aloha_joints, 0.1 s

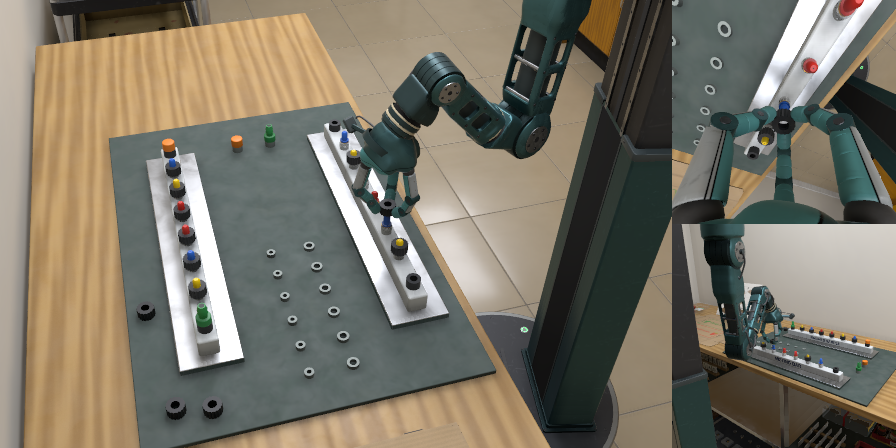R joints -33 0 137 -12 -98 -167, 351 146 979, 0 0 -100, -97 -23 0, 23, tips 0 -19 152, 16 9 152, -19 11 152. Torso joints 751. Base. Camera 468 1140 1804, -2 -75 -66, -100 3 0
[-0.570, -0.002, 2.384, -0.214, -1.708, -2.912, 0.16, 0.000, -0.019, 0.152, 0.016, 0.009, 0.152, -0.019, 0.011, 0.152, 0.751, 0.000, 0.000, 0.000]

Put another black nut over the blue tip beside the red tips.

[-0.561, -0.036, 2.351, -0.196, -1.638, -2.916, 0.06, 0.000, -0.008, 0.147, 0.002, 0.001, 0.144, -0.003, 0.000, 0.143, 0.751, 0.000, 0.000, 0.000]
